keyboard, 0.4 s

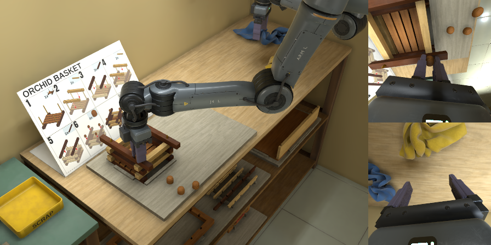R 318 784 1572, 0 100 0, -41 0 -91, 94. L -133 835 877, 0 100 0, 51 0 -86, 21. Base. Camera 958, 0 63 78, 100 0 0

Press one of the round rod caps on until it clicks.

L> f5 x21
